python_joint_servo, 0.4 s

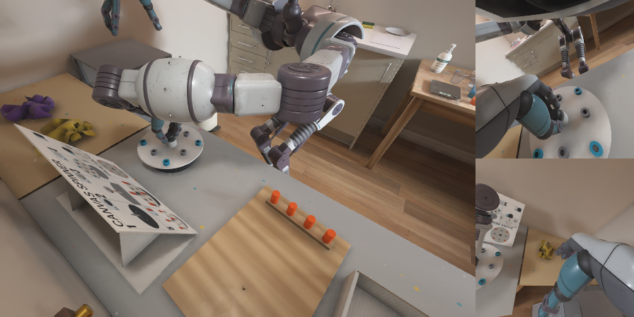R joints 146 42 -82 106 78 -91 63, 747 -105 1160, 0 0 -100, 100 0 0, 119, tips 21 -14 152, 30 130 154, 6 130 155. L joints -46 145 78 74 134 -97 -107, 765 171 904, 0 0 -100, 83 56 0, 27, tips 22 -35 153, 34 -82 154, 8 -82 154. Torso joints 296. Camera 861 782 1405, -37 -58 -72, -87 48 6
right.servo_j([2.555, 0.731, -1.423, 1.854, 1.361, -1.590, 1.106])
right.gripper.move(0.119)
right.move_thumb(0.021, -0.014, 0.152)
right.move_index(0.030, 0.130, 0.154)
right.move_middle(0.006, 0.130, 0.155)
left.servo_j([-0.803, 2.525, 1.363, 1.294, 2.338, -1.694, -1.876])
left.gripper.move(0.027)
left.move_thumb(0.022, -0.035, 0.153)
left.move_index(0.034, -0.082, 0.154)
left.move_middle(0.008, -0.082, 0.154)
torso.move(0.296)

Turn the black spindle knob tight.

right.servo_j([2.554, 0.731, -1.424, 1.855, 1.360, -1.590, 1.107])
left.servo_j([-0.801, 2.486, 1.364, 1.332, 2.352, -1.607, -1.751])
left.gripper.move(0.033)
left.move_thumb(0.022, -0.032, 0.153)
left.move_index(0.034, -0.084, 0.154)
left.move_middle(0.008, -0.085, 0.154)
